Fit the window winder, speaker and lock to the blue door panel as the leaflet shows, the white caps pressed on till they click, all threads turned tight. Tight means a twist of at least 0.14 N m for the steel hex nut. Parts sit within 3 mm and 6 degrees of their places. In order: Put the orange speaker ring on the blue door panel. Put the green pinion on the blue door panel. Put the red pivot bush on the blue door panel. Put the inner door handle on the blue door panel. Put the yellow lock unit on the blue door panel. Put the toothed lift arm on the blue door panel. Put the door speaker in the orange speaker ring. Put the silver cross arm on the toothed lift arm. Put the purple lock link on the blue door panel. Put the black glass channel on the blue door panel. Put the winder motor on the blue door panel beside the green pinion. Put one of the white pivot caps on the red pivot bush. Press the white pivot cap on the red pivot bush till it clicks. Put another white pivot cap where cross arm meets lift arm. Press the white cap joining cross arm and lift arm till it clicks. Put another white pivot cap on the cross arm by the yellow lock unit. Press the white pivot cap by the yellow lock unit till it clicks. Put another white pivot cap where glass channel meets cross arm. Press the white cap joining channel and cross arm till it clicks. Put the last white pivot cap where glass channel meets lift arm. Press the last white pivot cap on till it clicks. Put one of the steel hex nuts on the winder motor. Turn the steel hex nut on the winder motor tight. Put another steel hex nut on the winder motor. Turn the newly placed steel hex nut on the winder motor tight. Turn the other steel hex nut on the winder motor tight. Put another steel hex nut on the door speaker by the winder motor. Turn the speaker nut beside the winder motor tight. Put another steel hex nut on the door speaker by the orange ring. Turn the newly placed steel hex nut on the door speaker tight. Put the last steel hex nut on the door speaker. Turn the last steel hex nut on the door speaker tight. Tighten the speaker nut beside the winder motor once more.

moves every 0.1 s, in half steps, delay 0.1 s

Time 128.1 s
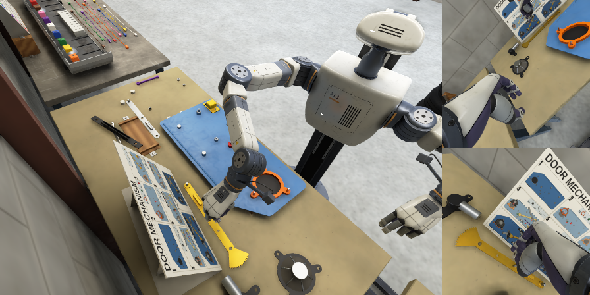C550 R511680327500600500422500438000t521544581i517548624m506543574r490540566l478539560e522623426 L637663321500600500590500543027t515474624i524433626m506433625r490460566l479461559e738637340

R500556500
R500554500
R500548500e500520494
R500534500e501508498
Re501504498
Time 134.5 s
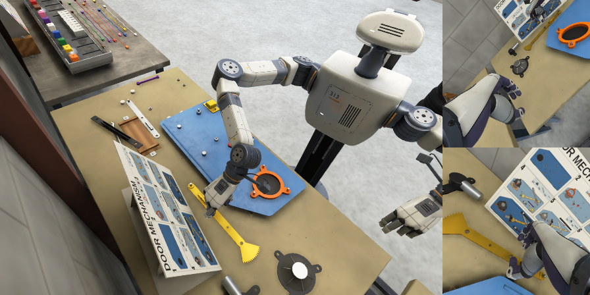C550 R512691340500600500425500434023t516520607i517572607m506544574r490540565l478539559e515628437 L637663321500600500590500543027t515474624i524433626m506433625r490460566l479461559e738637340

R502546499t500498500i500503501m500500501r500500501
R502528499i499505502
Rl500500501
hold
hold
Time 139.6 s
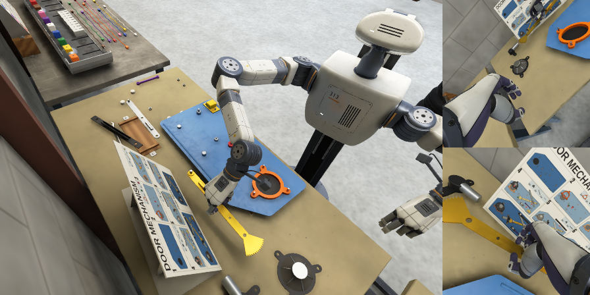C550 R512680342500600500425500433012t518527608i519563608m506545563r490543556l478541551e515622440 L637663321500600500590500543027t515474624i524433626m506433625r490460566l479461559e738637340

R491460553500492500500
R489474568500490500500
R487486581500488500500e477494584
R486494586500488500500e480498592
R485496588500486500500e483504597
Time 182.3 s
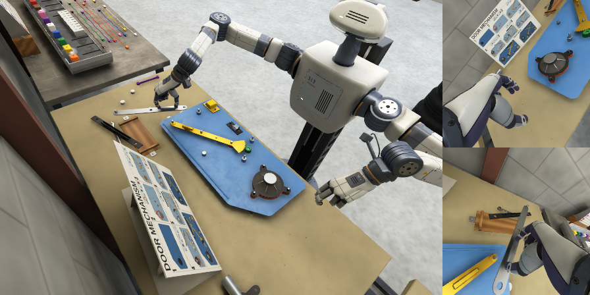C550 R457671448500600500403500476037t516510625i515579625m507545563r490542556l478542551e508624533 L598664341500600500597500523061t515491625i524415625m506416625r490460566l478461559e701637339

R525498501501470502500
R517498501501482502500
R506498500498492501500t500521498
R500498500
hold
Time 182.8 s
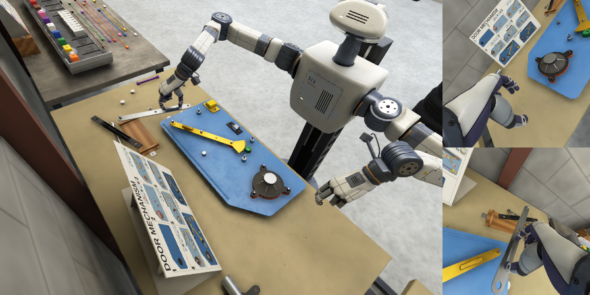C550 R460671448500600499406499465037t515510625i515580625m507545563r490542556l478542551e509626536 L598664341500600500597500523061t515491625i524415625m506416625r490460566l478461559e701637339

hold
R510496499501488502500
R519498501501476502500
R525498501501470502500
R526498503500468500500
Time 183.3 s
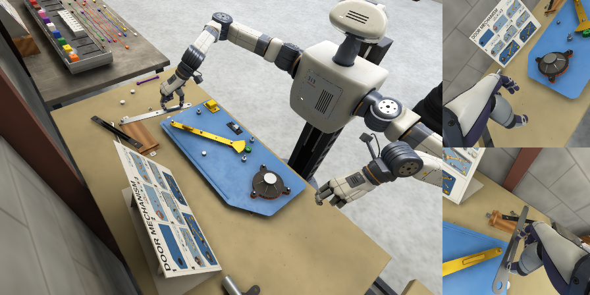C550 R463671448499600500411499454037t515510625i515580625m507545563r490542556l478542551e510627539 L598664341500600500597500523061t515491625i524415625m506416625r490460566l478461559e701637339

R525498501498468501500
R525498501498468501500
R525498501498470501500
R523496501500470500500
R525498501500468500500
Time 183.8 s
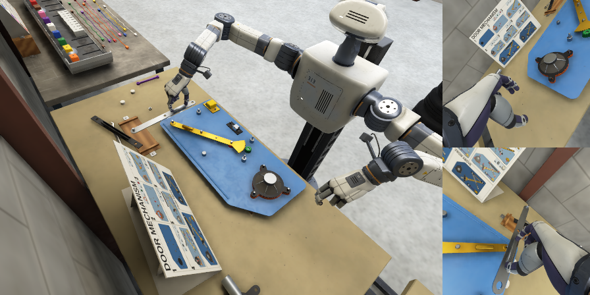C550 R469671448500600500427500432037t515510625i515580625m507545563r490542556l478542551e513629544 L598664341500600500597500523061t515491625i524415625m506416625r490460566l478461559e701637339

R525498501498468501500
R525498501498468501500
R523496501498470501500e507500508
R523498501500470500500e507496510
R525498501498468501500
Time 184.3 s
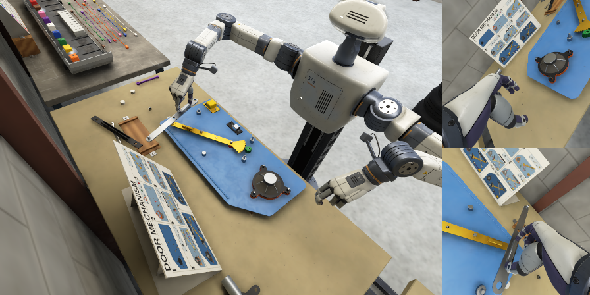C550 R475671448500600500448500415037t515510625i515580625m507545563r490542556l478542551e515629547 L598664341500600500597500523061t515491625i524415625m506416625r490460566l478461559e701637339

R525498501498468501500
R525498501498468501500
R523498501500470500500
R525498501500470500500
R525498501500468500500
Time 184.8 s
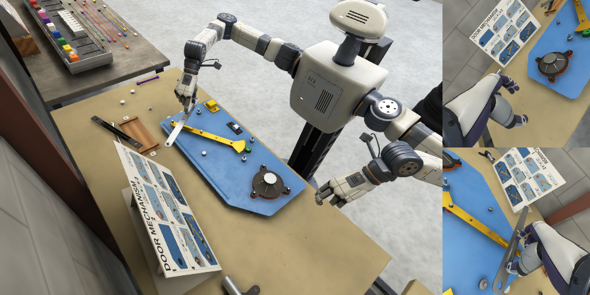C550 R482671448500600500475500403037t515510625i515580625m507545563r490542556l478542551e516630548 L598664341500600500597500523061t515491625i524415625m506416625r490460566l478461559e701637339

R525498501498468501500
R523498501498470501500
R525498501499470498500
R525498501499468498500
R523498499500470500500
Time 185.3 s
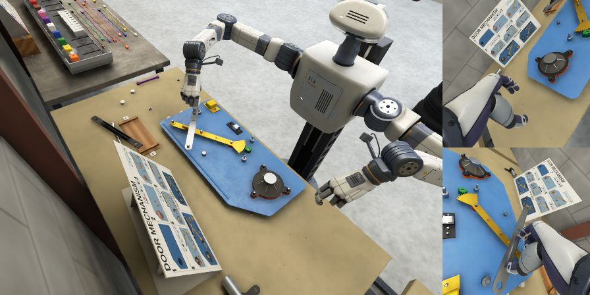C550 R488671448500600500502500400037t515510625i515580625m507545563r490542556l478542551e515631548 L598664341500600500597500523061t515491625i524415625m506416625r490460566l478461559e701637339

R519504501498476501500
R515512500498482501500
R511524501499488498500
R506532500499492498500
R502540499
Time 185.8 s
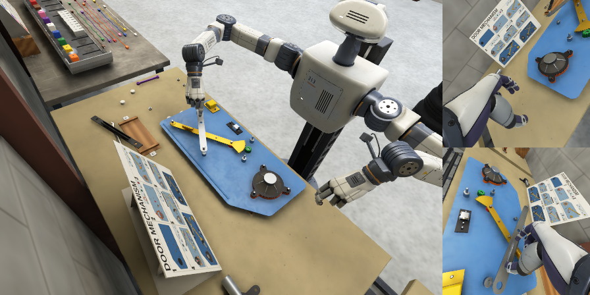C550 R490676448500600500514500401037t515510625i515580625m507545563r490542556l478542551e515632547 L598664341500600500597500523061t515491625i524415625m506416625r490460566l478461559e701637339

R500542500
R501538502
R501528502
R500516500
hold
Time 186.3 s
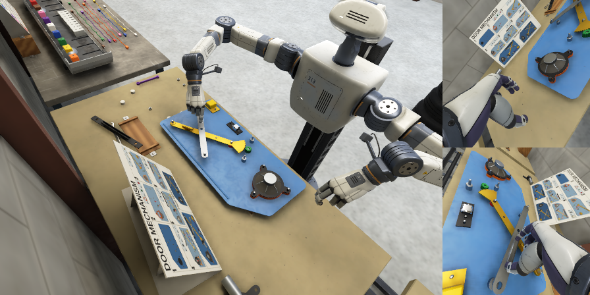C550 R490684448501600500514500401037t515510625i515580625m507545563r490542556l478542551e515634547 L598664341500600500597500523061t515491625i524415625m506416625r490460566l478461559e701637339

hold
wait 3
R502498501496500501500
R502500501495500504500
R502500501495500504500
R502500501495500504500
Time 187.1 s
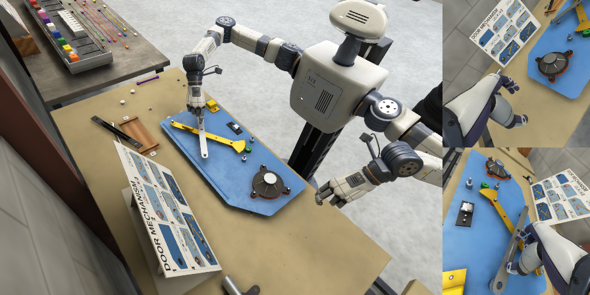C550 R490685449499600498514499401037t515510625i515580625m507545563r490542556l478542551e516634548 L598664341500600500597500523061t515491625i524415625m506416625r490460566l478461559e701637339

hold
hold
hold
R500502500
R498506501
R498510501500500500500
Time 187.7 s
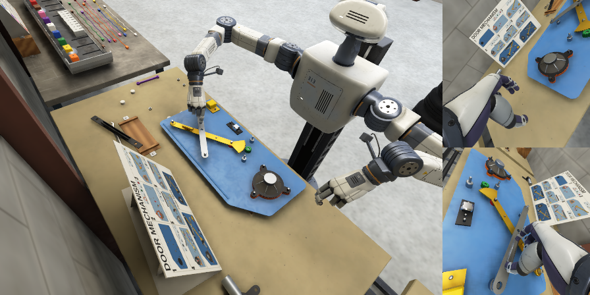C550 R490685449498600497514497401037t515510625i515580625m507545563r490542556l478542551e516635549 L598664341500600500597500523061t515491625i524415625m506416625r490460566l478461559e701637339

R500510500
hold
hold
hold
R500506500e499496496
